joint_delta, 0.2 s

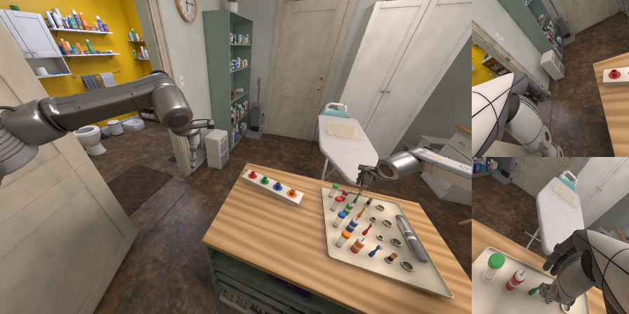R joints 34 85 -43 75 -115 48 -136, 624 -642 130, 3 -1 -100, 83 -55 3, 22, tips 15 31 134, 25 69 135, 7 70 135, -11 43 71. L joints 89 53 -65 100 -113 84 -114, 639 92 337, 0 0 -100, -100 0 0, 104, tips 9 10 133, 25 -112 135, 6 -113 135, -11 -113 131. Torso joints 786. Base. Camera 144 -10 662, 82 -7 -57, -8 -100 0

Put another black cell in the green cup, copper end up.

R470507501447535454458499t500500500i500500500m500500500r500500500 L500500500499500500500500 B500500500
